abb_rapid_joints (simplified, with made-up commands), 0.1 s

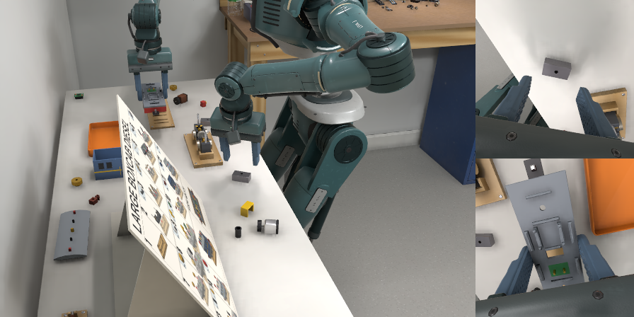R joints 94 14 -103 93 93 -79 -12, 435 -2 954, 0 -1 -100, 100 0 0, 55. L joints 58 89 -79 131 -89 72 -82, 265 307 912, -13 -22 -97, 86 -51 0, 58. Torso joints 431. Base. Camera 506 1295 1485, -20 -85 -49, -97 23 0
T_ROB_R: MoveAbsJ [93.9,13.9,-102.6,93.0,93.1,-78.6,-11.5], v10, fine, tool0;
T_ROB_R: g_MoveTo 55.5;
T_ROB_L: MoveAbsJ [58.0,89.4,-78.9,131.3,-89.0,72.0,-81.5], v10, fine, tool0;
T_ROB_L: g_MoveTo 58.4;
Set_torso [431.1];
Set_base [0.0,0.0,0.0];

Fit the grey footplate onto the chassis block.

T_ROB_R: MoveAbsJ [93.4,6.3,-101.0,90.2,93.3,-79.6,-6.6], v400, fine, tool0;
T_ROB_R: g_MoveTo 45.6;
T_ROB_L: MoveAbsJ [58.1,89.5,-78.8,131.4,-88.9,72.1,-81.6], v20, fine, tool0;
